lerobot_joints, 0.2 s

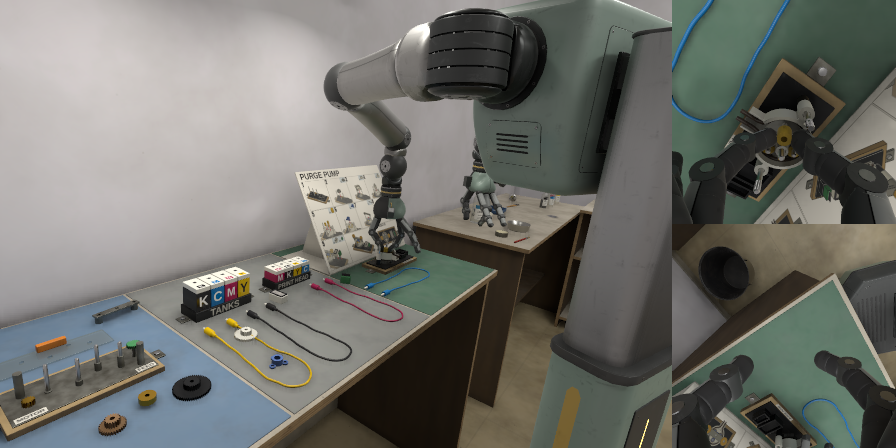R joints 107 56 -125 115 -67 0 -24, 462 -314 147, 1 0 -100, -98 18 -1, 50, tips 0 -35 145, 23 103 129, 0 33 147, -23 101 131. L joints 87 2 -113 76 -67 4 35, 519 -22 68, -3 0 -100, 64 76 -2, 10, tips 0 14 145, 23 -91 138, 0 -13 147, -23 -91 138. Torso joints 826. Base. Camera -362 702 427, 82 -51 -26, -51 -86 7
{"right_j1.pos": 107.4, "right_j2.pos": 55.9, "right_j3.pos": -124.8, "right_j4.pos": 114.6, "right_j5.pos": -67.2, "right_j6.pos": -0.1, "right_j7.pos": -23.8, "right_grip.pos": 40, "right_thumb_x.pos": 0.0, "right_thumb_y.pos": -34.7, "right_thumb_z.pos": 145.1, "right_index_x.pos": 23.0, "right_index_y.pos": 102.5, "right_index_z.pos": 129.0, "right_middle_x.pos": 0.0, "right_middle_y.pos": 33.0, "right_middle_z.pos": 146.7, "right_ring_x.pos": -23.0, "right_ring_y.pos": 101.0, "right_ring_z.pos": 130.6, "left_j1.pos": 87.1, "left_j2.pos": 1.9, "left_j3.pos": -112.8, "left_j4.pos": 75.6, "left_j5.pos": -67.4, "left_j6.pos": 4.4, "left_j7.pos": 34.8, "left_grip.pos": 8, "left_thumb_x.pos": 0.0, "left_thumb_y.pos": 14.5, "left_thumb_z.pos": 145.2, "left_index_x.pos": 23.0, "left_index_y.pos": -90.6, "left_index_z.pos": 137.5, "left_middle_x.pos": 0.0, "left_middle_y.pos": -12.9, "left_middle_z.pos": 147.0, "left_ring_x.pos": -23.0, "left_ring_y.pos": -90.8, "left_ring_z.pos": 138.0, "t1.pos": 825.9, "forward.pos": 0.0, "left.pos": 0.0, "turn_left.pos": 0.0}

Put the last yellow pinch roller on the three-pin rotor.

{"right_j1.pos": 107.4, "right_j2.pos": 55.9, "right_j3.pos": -124.8, "right_j4.pos": 114.6, "right_j5.pos": -67.2, "right_j6.pos": -0.1, "right_j7.pos": -23.8, "right_grip.pos": 40, "right_thumb_x.pos": 0.0, "right_thumb_y.pos": -35.1, "right_thumb_z.pos": 145.1, "right_index_x.pos": 23.0, "right_index_y.pos": 102.6, "right_index_z.pos": 128.9, "right_middle_x.pos": 0.0, "right_middle_y.pos": 33.1, "right_middle_z.pos": 146.7, "right_ring_x.pos": -23.0, "right_ring_y.pos": 102.9, "right_ring_z.pos": 128.8, "left_j1.pos": 87.1, "left_j2.pos": 1.9, "left_j3.pos": -112.8, "left_j4.pos": 75.7, "left_j5.pos": -67.5, "left_j6.pos": 4.4, "left_j7.pos": 34.8, "left_grip.pos": 9, "left_thumb_x.pos": 0.0, "left_thumb_y.pos": 15.1, "left_thumb_z.pos": 144.9, "left_index_x.pos": 23.0, "left_index_y.pos": -90.7, "left_index_z.pos": 137.4, "left_middle_x.pos": 0.0, "left_middle_y.pos": -13.6, "left_middle_z.pos": 146.8, "left_ring_x.pos": -23.0, "left_ring_y.pos": -90.9, "left_ring_z.pos": 138.0, "t1.pos": 825.9, "forward.pos": 0.1, "left.pos": -0.1, "turn_left.pos": 0.0}
